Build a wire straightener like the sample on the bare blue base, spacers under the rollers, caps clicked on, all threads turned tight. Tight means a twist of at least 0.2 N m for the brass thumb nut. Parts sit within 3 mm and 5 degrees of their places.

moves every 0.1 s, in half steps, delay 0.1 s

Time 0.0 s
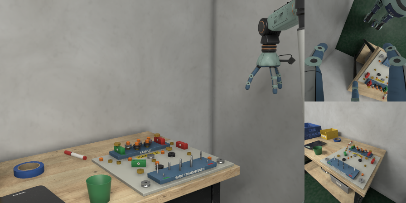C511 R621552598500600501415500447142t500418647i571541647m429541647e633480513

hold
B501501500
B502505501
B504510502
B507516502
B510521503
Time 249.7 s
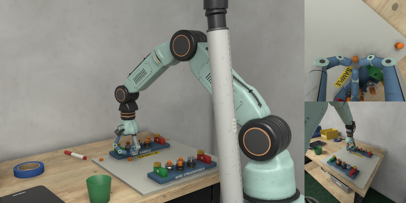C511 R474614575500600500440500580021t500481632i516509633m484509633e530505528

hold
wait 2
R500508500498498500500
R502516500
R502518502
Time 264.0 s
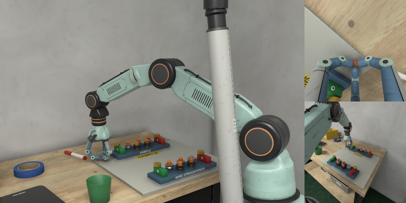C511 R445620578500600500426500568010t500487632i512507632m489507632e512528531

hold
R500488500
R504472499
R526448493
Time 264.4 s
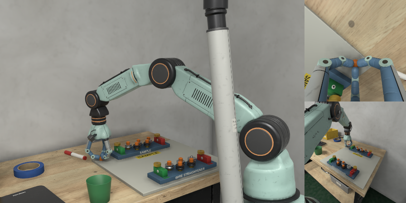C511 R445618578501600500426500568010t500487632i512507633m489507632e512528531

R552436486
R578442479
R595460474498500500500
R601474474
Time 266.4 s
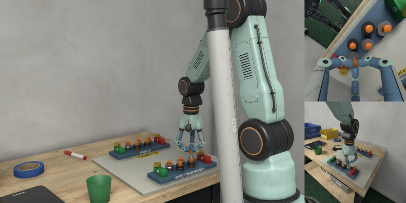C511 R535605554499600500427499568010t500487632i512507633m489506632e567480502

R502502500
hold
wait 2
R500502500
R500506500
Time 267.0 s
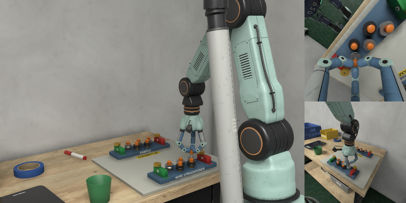C511 R535606554500600500427500568010t500487632i512507633m489506632e566480502

R500508502
R500508502
R500510500
R500510500
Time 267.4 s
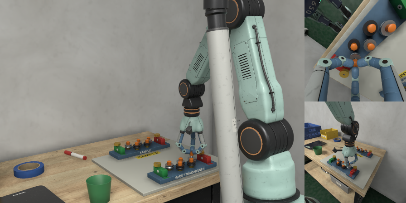C511 R535607554500600500427500568010t500487632i512507633m489506632e566481503

R500510500
R500510500
R500510500
R500510500
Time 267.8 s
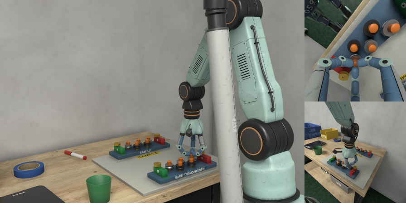C511 R535610554500600500427500568010t500487632i512507633m489506632e565481505

R500512500
R500516500
R500518500t500503500i494496496m504498499
R500522498t500503499i495497498m505497498
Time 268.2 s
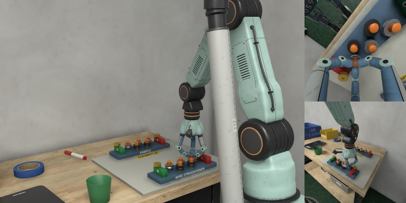C511 R535610554499600501427499568011t500487631i512507631m489507631e564481506

R500524498
hold
R500518500
R500512500
R500508500t500505500i493496498m506496498
R500504500
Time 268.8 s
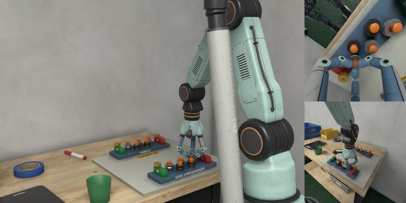C511 R535611554499600501427499568011t500487630i512507631m489507631e564481506

R500500500
R500496500t500504499i494497498m505497498
R500496500
R500496500
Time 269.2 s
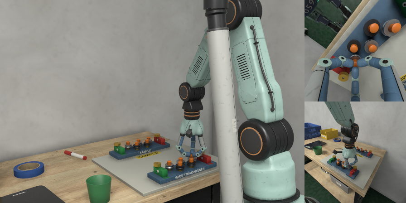C511 R535610554500600500427500568010t500487633i512506633m489507633e565481505

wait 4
R500500500
hold
hold
hold
Rt500502499i497498498m503498498
Rt500501500i499500500m501500500
Rt500498500i502501500m498501500
Rt500496500i504502500m496502500
Rt500493500i505503500m494503500
Rt500495500m496502500
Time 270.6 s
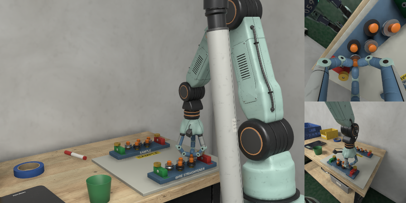C511 R535610554500600500427500568015t500485633i514507633m487508633e565481505

Ri502501500
hold
R500496500
R500484500
R500464500
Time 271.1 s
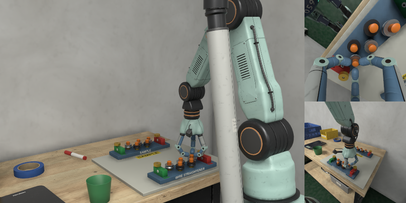C511 R535609554500600500427500568022t500481633i516509633m484509633e565481505

R500434500498500498500
R500412500t500491500i507505499m492505499
R498402500t500485503i518511508m482510508
R496404497500500500500t500479511i525515513m474515513
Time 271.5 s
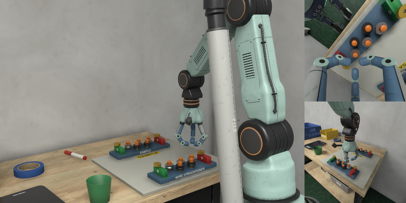C511 R535596554500600500427500568024t500480633i517510633m483510633e570479496

R495408495t500473513i521512511m479512511
R492426490i515509506m485509506
R487456485m493504502
R483478484
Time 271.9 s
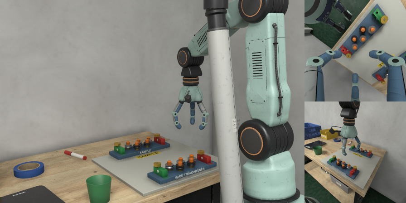C511 R534577552500600500427500568081t500451646i542524645m458524645e577477487

R486492489
R493498493
hold
hold
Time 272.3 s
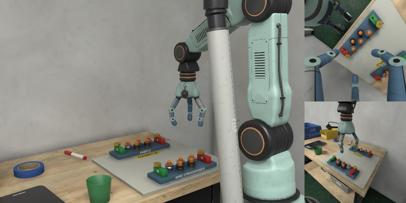C511 R531574550501600500427500568089t500447647i545526646m455526646e578477485

R500502500
hold
hold
hold
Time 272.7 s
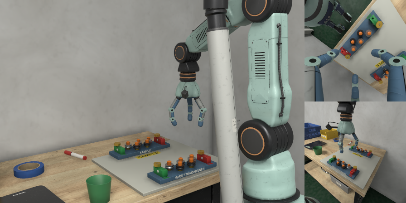C511 R531574550500600500427500568090t500447647i545526646m455526646e578477485

hold
hold
hold
hold
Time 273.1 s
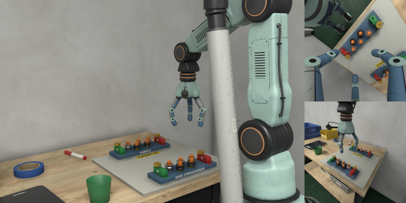C511 R532574550500600500427500568090t500447647i545526646m455526646e578477485

hold
hold
hold
hold
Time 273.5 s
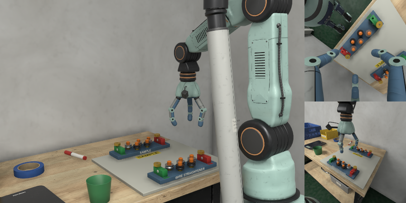C511 R532574550500600500427500568090t500447647i545526646m455526646e578477485

done
